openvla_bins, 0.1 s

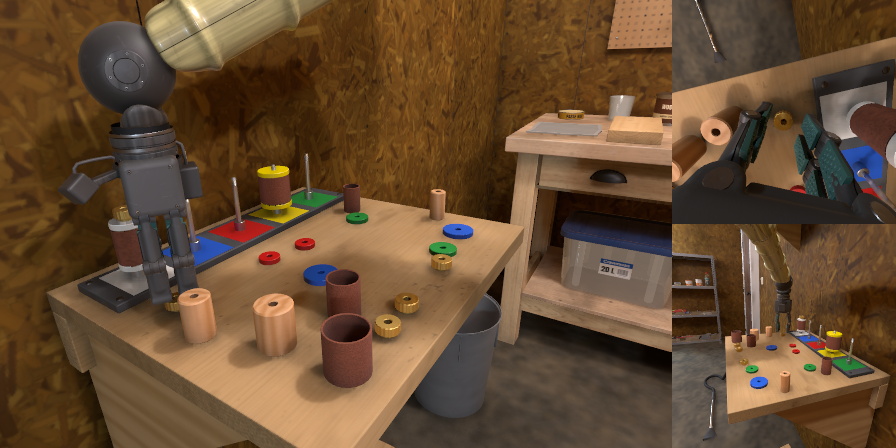R -196 61 515, 4 92 38, -41 -33 85, 41. Base. Camera 1165, -4 -93 -37

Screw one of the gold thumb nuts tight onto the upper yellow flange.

128 129 128 128 128 128 94 128 128 128
